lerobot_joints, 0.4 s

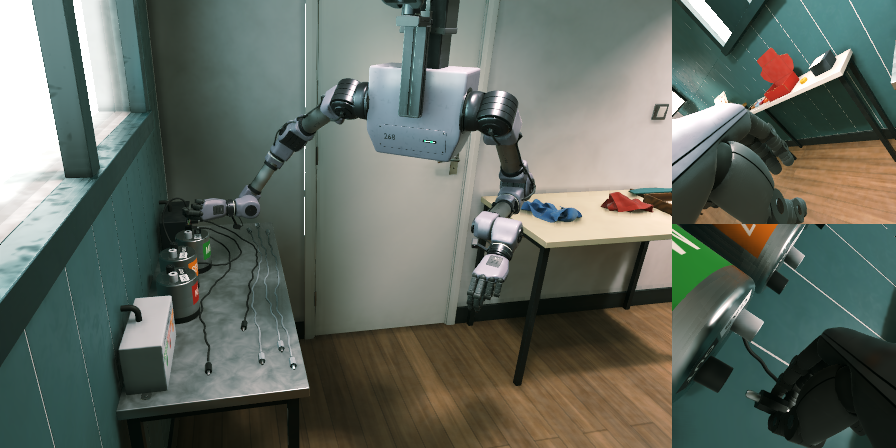R joints -44 53 57 -94 -58 98, 187 -786 218, 14 -99 -1, 99 14 9, 11, tips 13 33 125, 22 60 126, 5 58 126, -12 43 55, -28 40 50. L joints -46 11 134 5 -32 0, 290 284 201, 32 -1 -95, -94 14 -32, 34, tips 15 -23 124, 23 -72 125, 5 -72 125, -11 -40 66, -27 -38 60. Torso joints 610. Base. Camera 1453 437 878, -83 -41 -38, -45 89 3
{"right_j1.pos": -43.8, "right_j2.pos": 52.9, "right_j3.pos": 56.7, "right_j4.pos": -93.9, "right_j5.pos": -57.6, "right_j6.pos": 97.7, "right_grip.pos": 12, "right_thumb_x.pos": 12.7, "right_thumb_y.pos": 32.8, "right_thumb_z.pos": 124.5, "right_index_x.pos": 21.5, "right_index_y.pos": 59.6, "right_index_z.pos": 126.2, "right_middle_x.pos": 5.0, "right_middle_y.pos": 58.2, "right_middle_z.pos": 125.6, "right_ring_x.pos": -11.8, "right_ring_y.pos": 43.4, "right_ring_z.pos": 55.3, "right_little_x.pos": -27.8, "right_little_y.pos": 40.1, "right_little_z.pos": 50.2, "left_j1.pos": -45.9, "left_j2.pos": 10.9, "left_j3.pos": 133.7, "left_j4.pos": 5.5, "left_j5.pos": -31.7, "left_j6.pos": -0.2, "left_grip.pos": 36, "left_thumb_x.pos": 15.4, "left_thumb_y.pos": -22.5, "left_thumb_z.pos": 124.3, "left_index_x.pos": 22.7, "left_index_y.pos": -71.6, "left_index_z.pos": 125.1, "left_middle_x.pos": 5.0, "left_middle_y.pos": -71.7, "left_middle_z.pos": 125.0, "left_ring_x.pos": -11.3, "left_ring_y.pos": -40.0, "left_ring_z.pos": 66.2, "left_little_x.pos": -27.1, "left_little_y.pos": -37.7, "left_little_z.pos": 59.5, "t1.pos": 610.2, "forward.pos": 0.0, "left.pos": 0.0, "turn_left.pos": 0.0}

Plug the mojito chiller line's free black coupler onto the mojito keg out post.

{"right_j1.pos": -35.9, "right_j2.pos": 48.4, "right_j3.pos": 47.5, "right_j4.pos": -103.4, "right_j5.pos": -58.9, "right_j6.pos": 105.7, "right_grip.pos": 0, "right_thumb_x.pos": 17.4, "right_thumb_y.pos": 56.4, "right_thumb_z.pos": 116.0, "right_index_x.pos": 20.5, "right_index_y.pos": 45.8, "right_index_z.pos": 121.4, "right_middle_x.pos": 5.0, "right_middle_y.pos": 47.9, "right_middle_z.pos": 121.0, "right_ring_x.pos": -11.6, "right_ring_y.pos": 42.8, "right_ring_z.pos": 55.6, "right_little_x.pos": -27.5, "right_little_y.pos": 40.0, "right_little_z.pos": 50.6, "left_j1.pos": -45.9, "left_j2.pos": 10.9, "left_j3.pos": 133.7, "left_j4.pos": 5.5, "left_j5.pos": -31.7, "left_j6.pos": -0.2, "left_grip.pos": 36, "left_thumb_x.pos": 15.3, "left_thumb_y.pos": -22.6, "left_thumb_z.pos": 124.3, "left_index_x.pos": 22.4, "left_index_y.pos": -71.8, "left_index_z.pos": 125.1, "left_middle_x.pos": 5.0, "left_middle_y.pos": -71.5, "left_middle_z.pos": 124.9, "left_ring_x.pos": -11.5, "left_ring_y.pos": -39.9, "left_ring_z.pos": 66.4, "left_little_x.pos": -27.3, "left_little_y.pos": -37.7, "left_little_z.pos": 59.6, "t1.pos": 610.2, "forward.pos": 0.0, "left.pos": -0.1, "turn_left.pos": 0.0}
